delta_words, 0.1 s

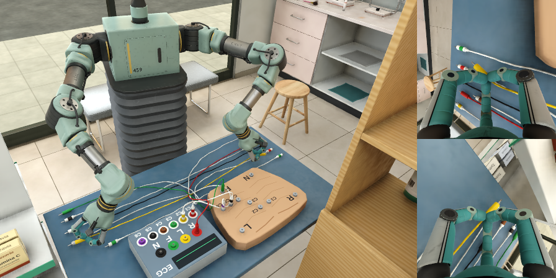R -360 886 613, -50 84 -21, -72 -27 64, 1, tips 0 -9 133, 6 4 130, -7 7 133. L 250 886 1051, 52 84 15, -18 27 -95, 1, tips 0 10 132, 5 -3 129, -9 -6 132. Base. Camera 929, 2 61 79, 100 -4 0

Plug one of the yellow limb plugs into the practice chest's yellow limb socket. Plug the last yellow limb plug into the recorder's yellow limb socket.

R right 0 close 1t500505496i497499498m507494493 L right 0 close 1t500495497i498501499m506504496 B500500500
